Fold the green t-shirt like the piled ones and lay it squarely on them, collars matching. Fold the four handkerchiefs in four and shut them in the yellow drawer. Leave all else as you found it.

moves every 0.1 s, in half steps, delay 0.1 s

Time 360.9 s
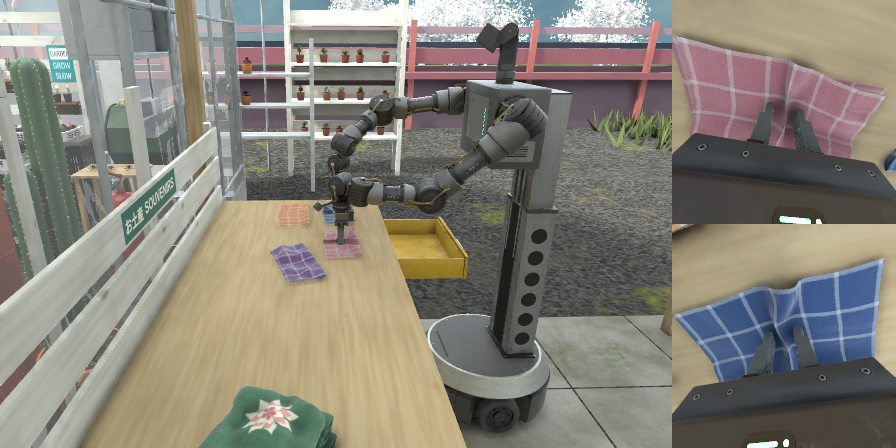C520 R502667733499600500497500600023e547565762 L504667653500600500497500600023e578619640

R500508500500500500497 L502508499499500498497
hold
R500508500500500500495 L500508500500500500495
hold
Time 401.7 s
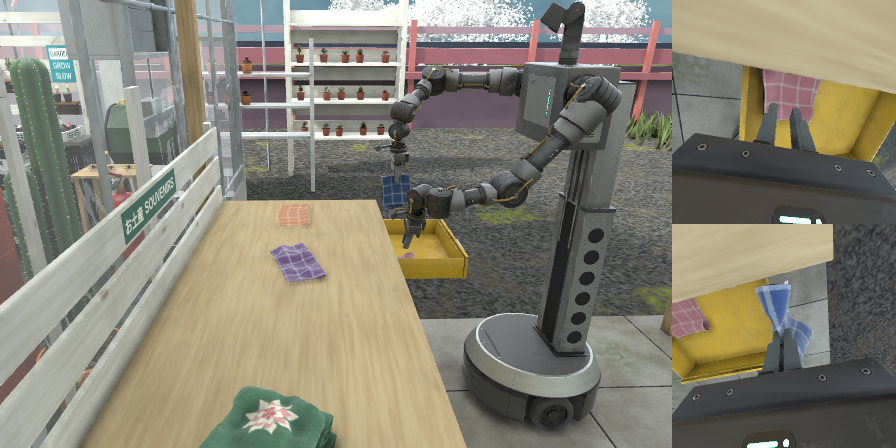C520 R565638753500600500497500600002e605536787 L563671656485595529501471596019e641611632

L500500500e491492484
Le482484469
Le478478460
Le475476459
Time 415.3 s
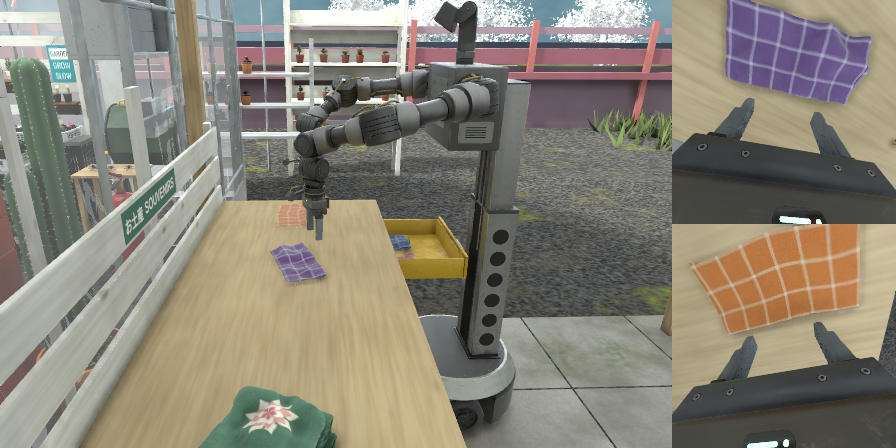C520 R470649727500600500496500600080e509546762 L482644612500600500466500594079e528551582

R498532505 L494540507
R497536508500498500500 L494546505
R497536508 L494548505500502500500
R499536507500498500500 L495546504
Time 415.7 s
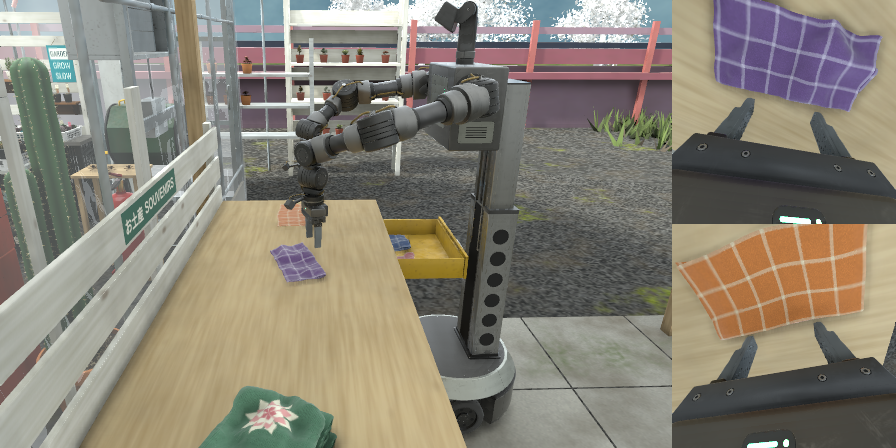C520 R470655729500600500495500600080e510552761 L481652613500600500466500594079e527557586

R498536505 L497546503
R499538503500498500500 L498546501
R500538500 L500546500
R500532500 L500538500
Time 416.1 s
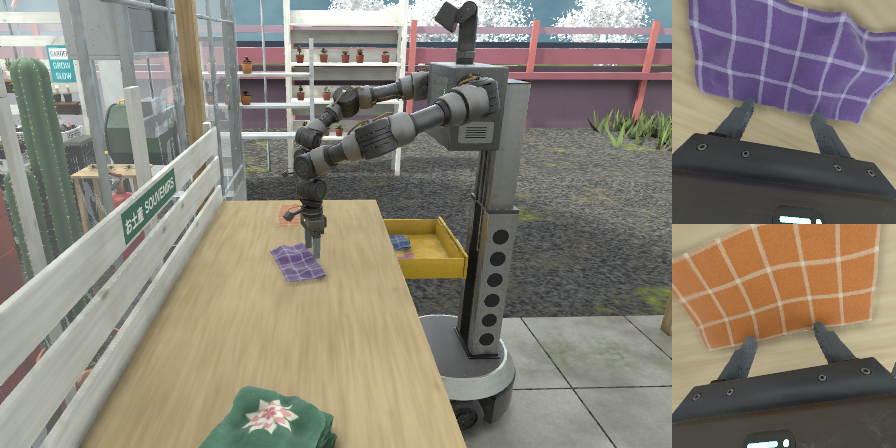C520 R469663729501600500494500600080e511558758 L480662614500600500467500594079e527563590

R501522502501500502500 L500528500
R503512501
R502506499 L501504502
hold
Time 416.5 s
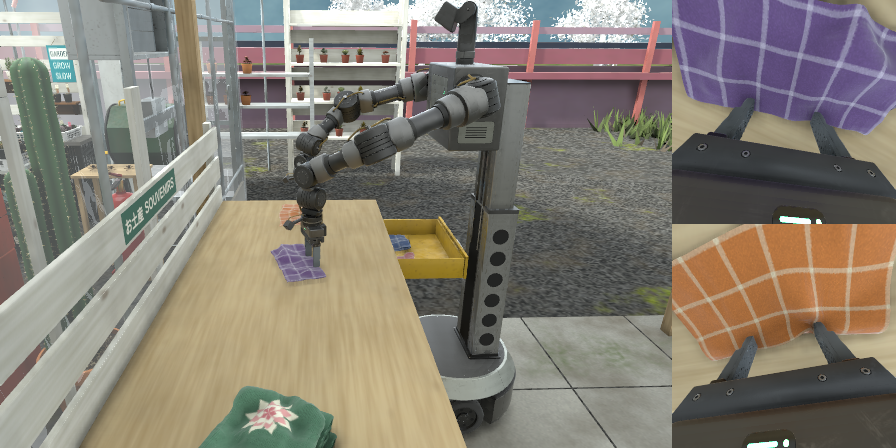C520 R470667730500600500494500600080e512560757 L480667614500600500467500594079e527565591

hold
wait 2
R500502500 L500500500
R500504500 L500502500
R500506500 L500506500
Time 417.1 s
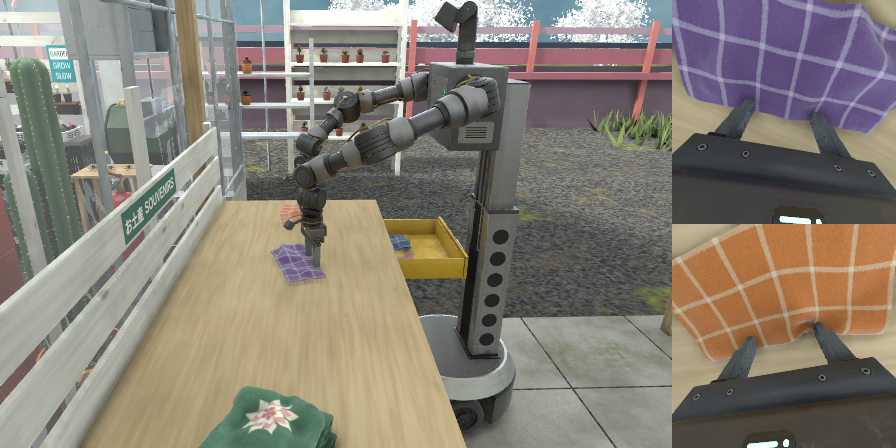C520 R469667729500600500494500600080e512561756 L480667614500600500467500594079e527566591

L500506500
R500506500 L500506500
hold
R500508500
R500508500500500500492 L500508500500500500493
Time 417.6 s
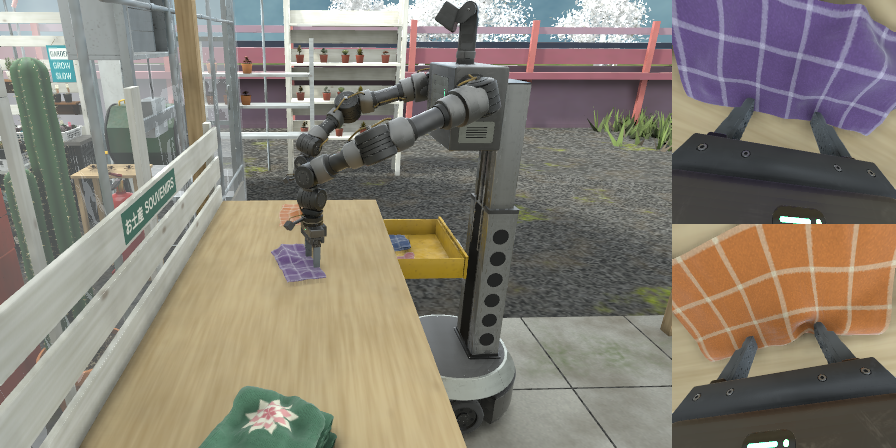C520 R469667730500600500494500600080e512561756 L480667614500600500467500594079e527566592

L500506500
R500506500
hold
R500506500499500498492 L502506499501500497492
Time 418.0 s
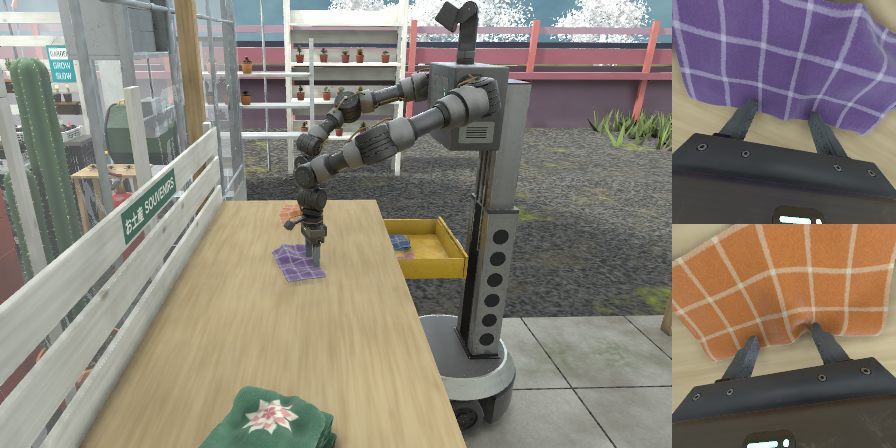C520 R469667730499600500494500600072e512561757 L480667614499600500467500594073e527566592

hold
L500506500500500500497
R500508500
hold
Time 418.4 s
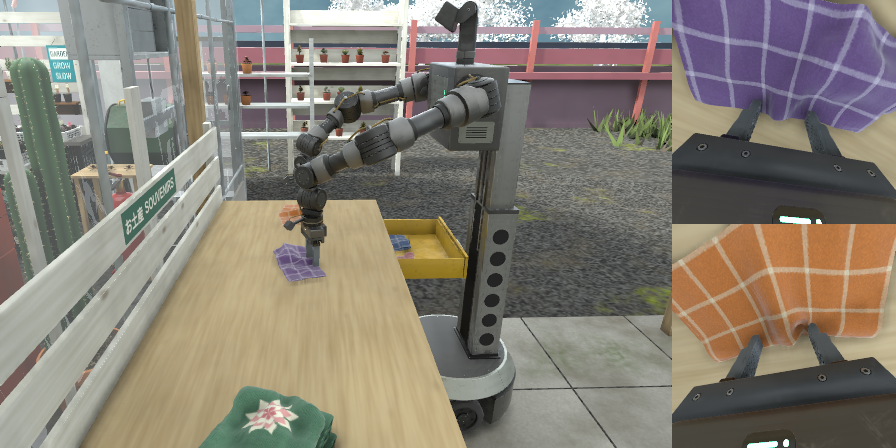C520 R469667730500600500494500600064e512561756 L480667614499600500467500594062e527566591

R500506500500500500497
R500506500500500500496
hold
R500508500499500498495 L500506500501500497494
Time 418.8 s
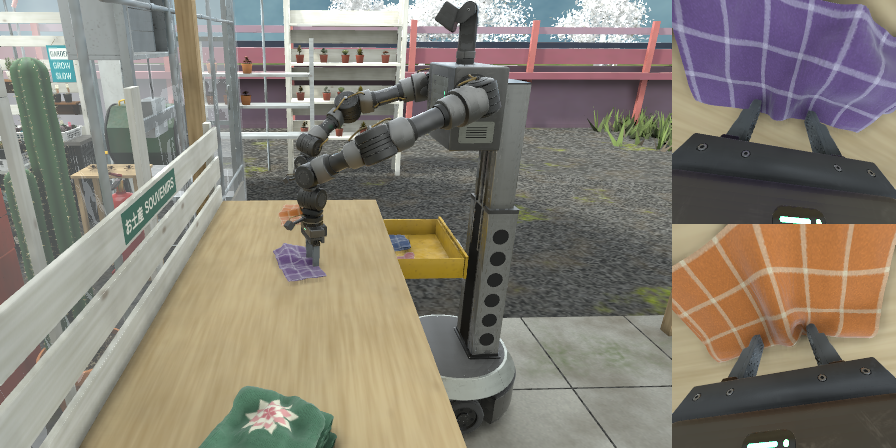C520 R469667729499600500494500600061e512561757 L480667614500600500467500594062e527566591

hold
L500506500500500500500
hold
R500506500500500500492 L500508500500500500492
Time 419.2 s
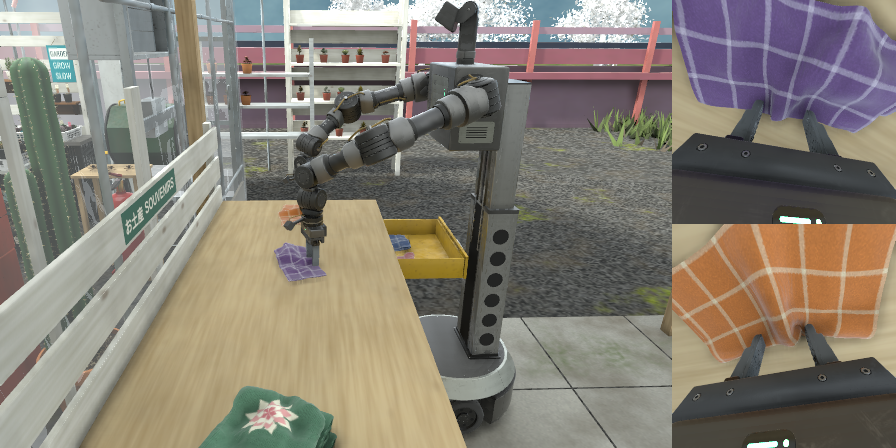C520 R469667729500600500494500600056e512561756 L480667614500600500467500594056e527566592

hold
R501508502500500500497 L501506502501500497497
hold
R501506502499500498494 L500506500500500500494
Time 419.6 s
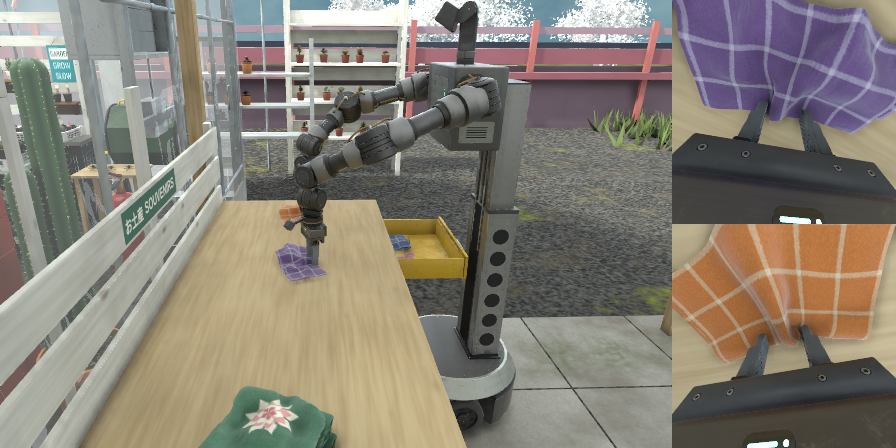C520 R469667729499600500494500600046e512561757 L480667614500600500467500594046e527566592

hold
R500508500500500500492 L502506499500500500492
hold
L502506499499500498497
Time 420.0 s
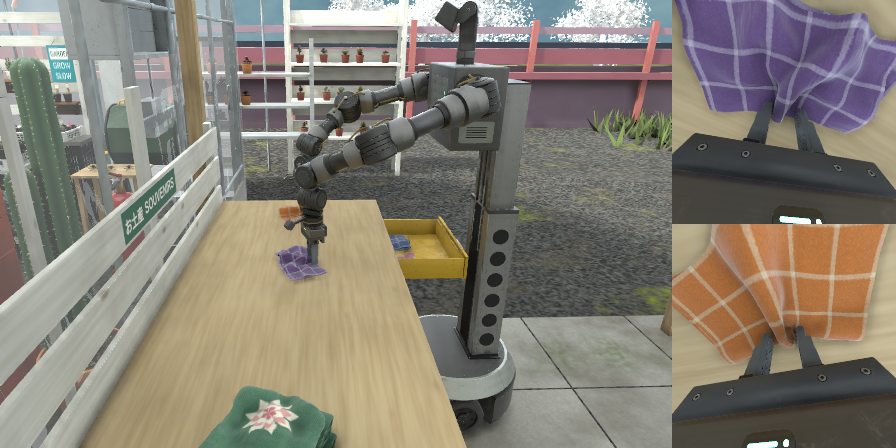C520 R469667730499600500494500600032e512561757 L480667614499600500467500594033e527566591

R502506499
R502506499499500498492 L500506500502500499494
hold
hold
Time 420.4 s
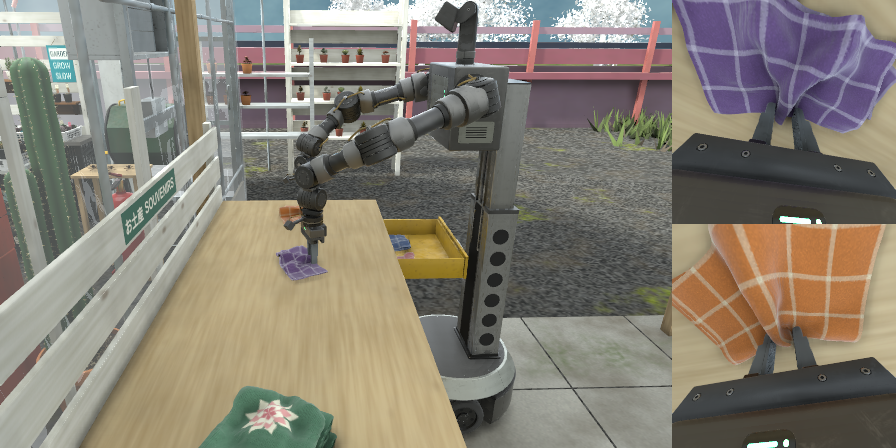C520 R469667730500600500494500600025e512561757 L480667614500600500467499594025e527566591

R500508500
R500508500500500500491 L501508497499500498492
hold
L501508497499500498497
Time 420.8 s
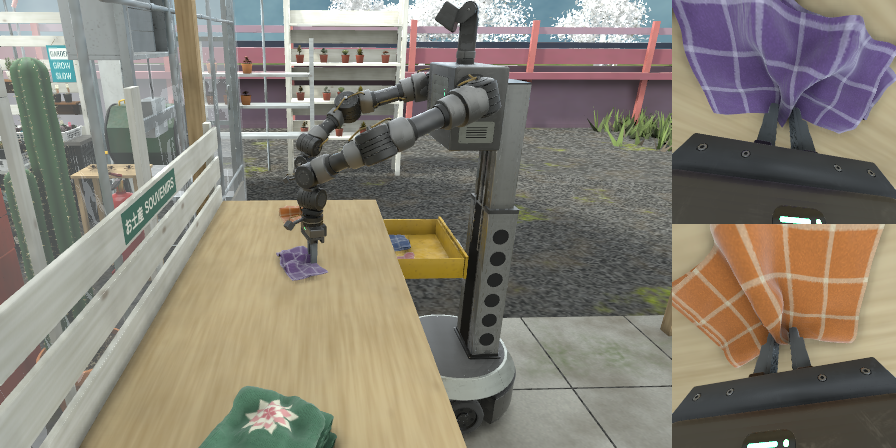C520 R469667730499600500494500600016e512561757 L480667614500600501467499594017e527566591

L501506497
R502506499501498497497
L501508497
hold
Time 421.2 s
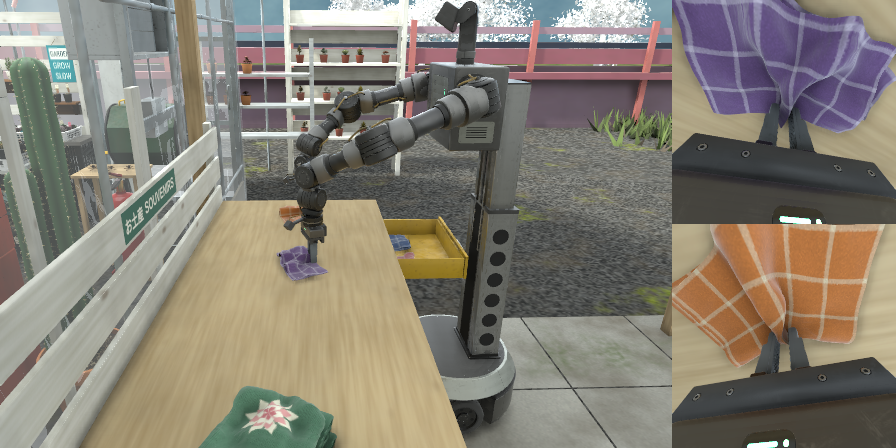C520 R470667730500600500493500600014e512561756 L480667614500600501467499594015e527566591

R500508500500500500500 L501506497
hold
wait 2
R500502500499494498500 L502500495497502499500
R500496500499490498518 L504494494497502499519
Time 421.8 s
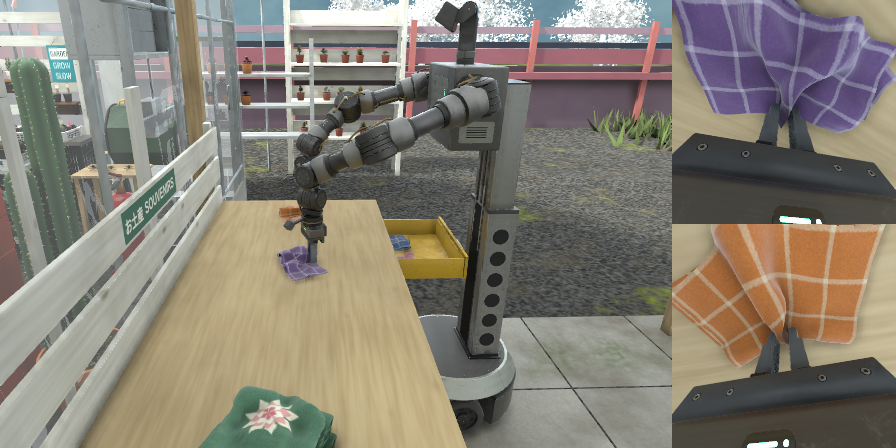C520 R470667730500600500492500600014e512561756 L480667614500600500467500594014e527566591

R499488498 L502488495
R500484500500496500536 L499480498500500500540
R500484500 L497472499
R498488501e500500504 L497470497
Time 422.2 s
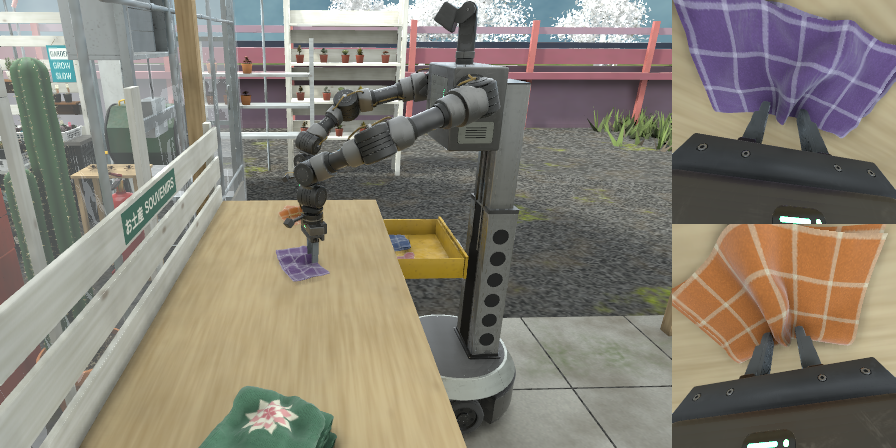C520 R469665730500600500488500599046e511558758 L480663613500600500468500595054e527563589

R497494499e504516505 L497480497
Re508528507
Re508532507
Re510534507
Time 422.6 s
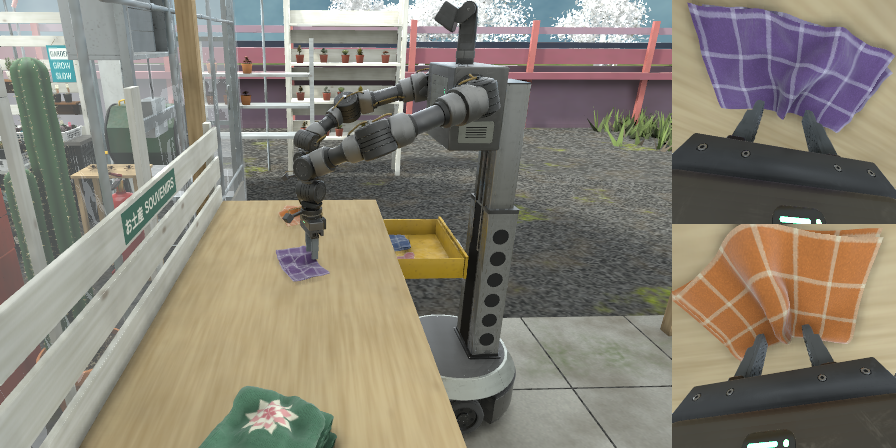C520 R469664729500600500488500599050e512563759 L480661613500600500468500595054e527562589

Re511534504
Re510532502
Re510530502
Re512528501
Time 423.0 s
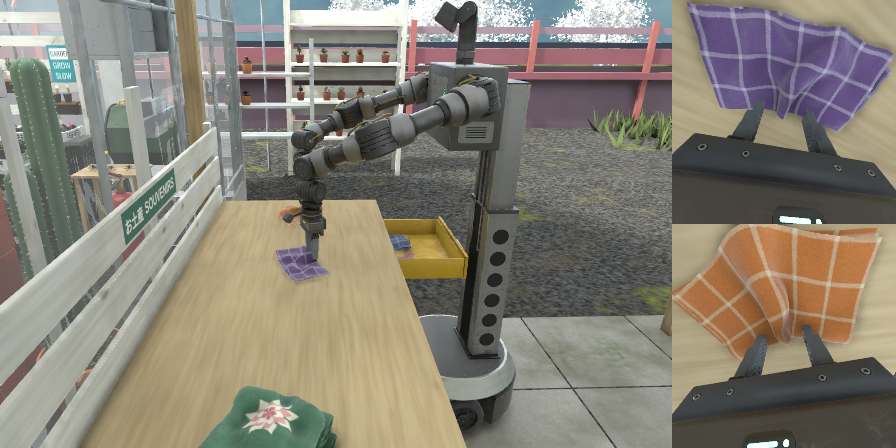C520 R469664729500600500488500599050e514569760 L480661613500600500468500595054e527562589

Re511528500
Re511526500 L501500502
Re511526500
Re512524497
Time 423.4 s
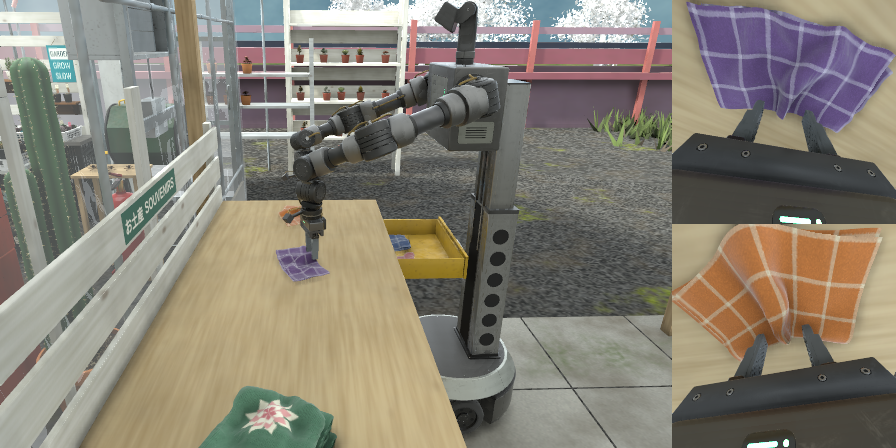C520 R469664730500600500488500599050e516575760 L480661613500600500468500595054e527562589

Re512526497
Re513526499
Re513526499
Re513524499
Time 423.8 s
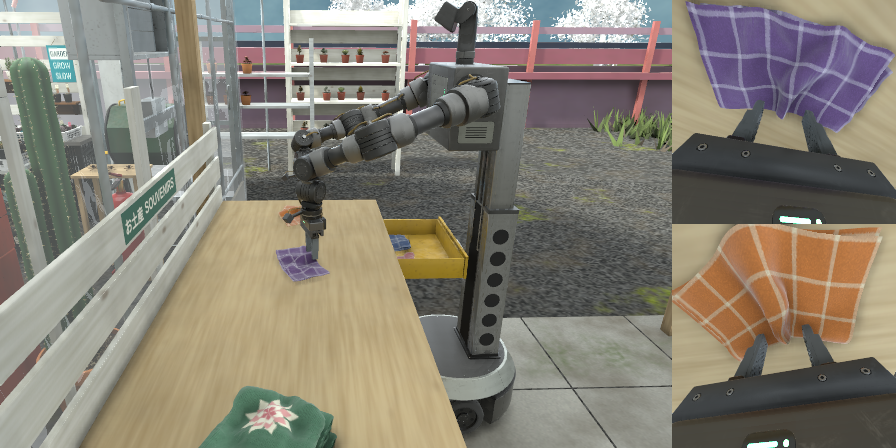C520 R469664730500600500488500599050e519580759 L480661613500600500468500595054e527562589

Re514526498
Re514528498
Re516528497
Re518530496
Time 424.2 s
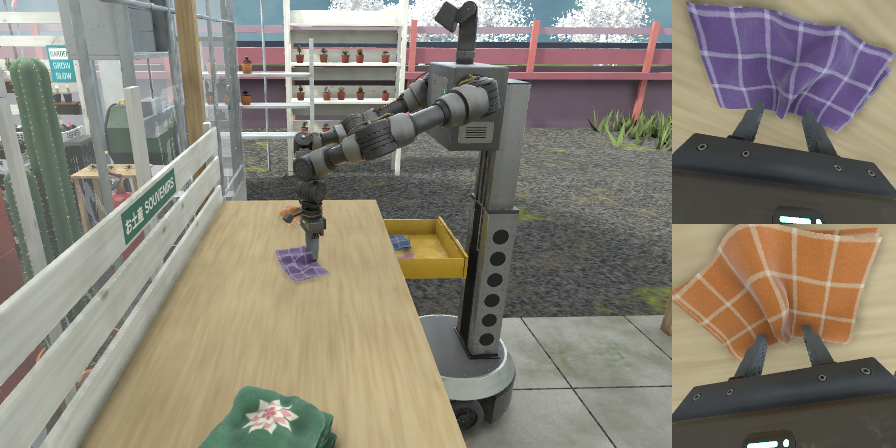C520 R469664730501600500488500599050e522585759 L480661613500600500468500595054e527562589

Re519532494
Re520532491
Re524534489
Re527536486
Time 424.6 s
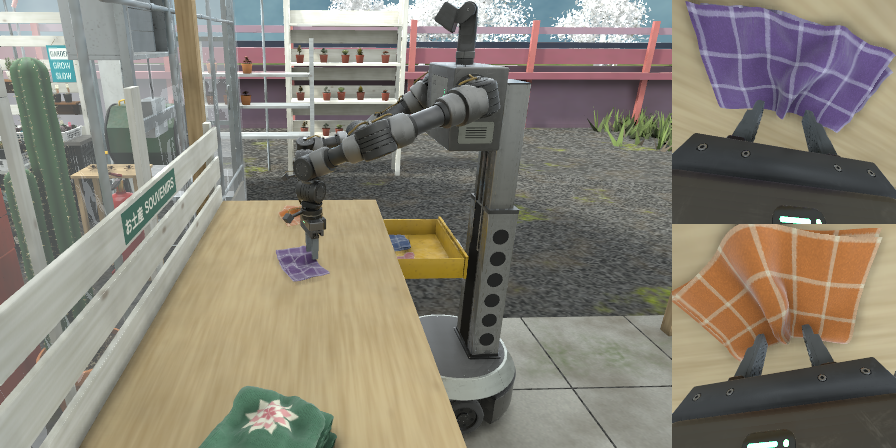C520 R469664730501600500488500599050e526591757 L480661613500600500468500595054e527562589

R499500498500500500507e522530486 L495496498500500500506
R490498498e509510490 L480484494
R481496497 L464474488
R472498495 L451476483
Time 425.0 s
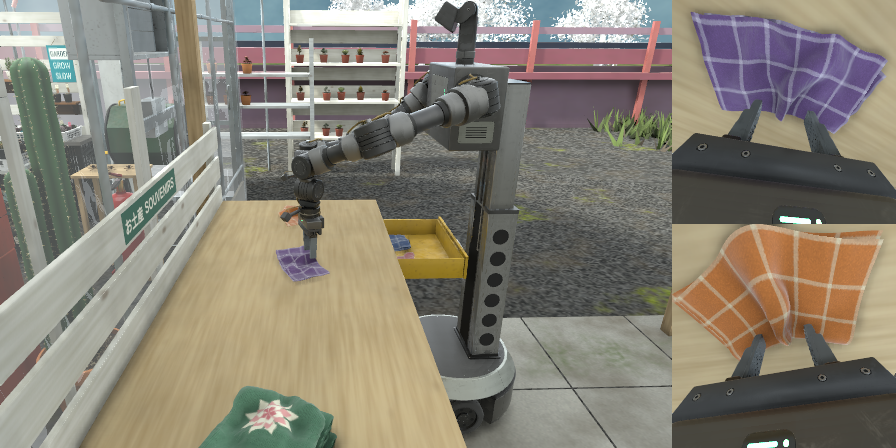C520 R467663729501600500488500599057e528594755 L476658611500600500468500595060e525560591

R464500494 L445488481
R462504493 L443498480
R464506494 L450508481499500498500
R474510496 L463518486
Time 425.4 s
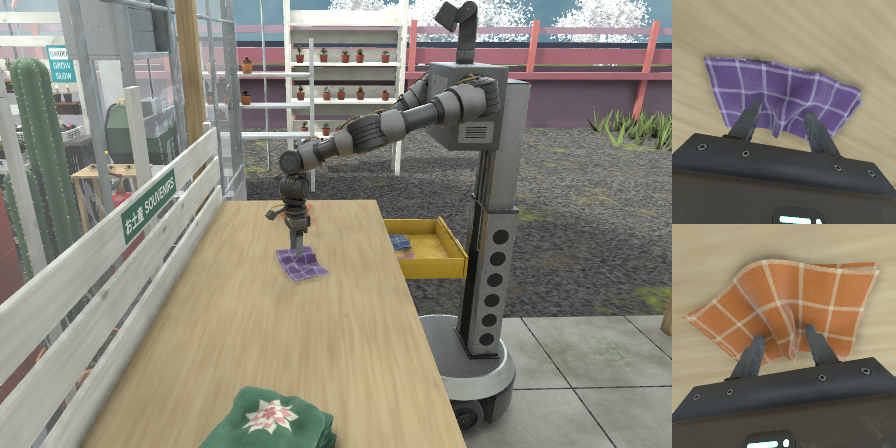C520 R460664728501600500488500599057e523586753 L465658607501600500468500595060e520562608

R479510498 L473520493499498503500e500552598
R487508499 L479520496497500503500e508538542
R491506500 L489526496
L498530496
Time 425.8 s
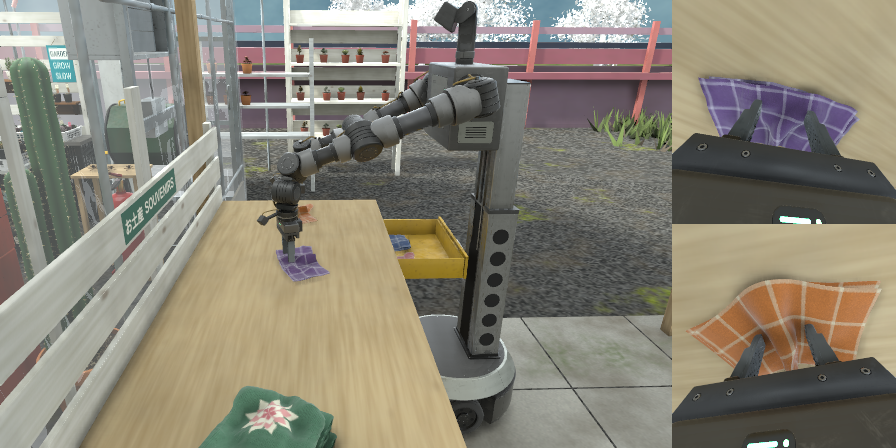C520 R457666728501600500488501599057e520582750 L461662606501600499467501594060e520570621

L499530498
L500522500e505508491
L501516502e499492483
L503508501501500502500
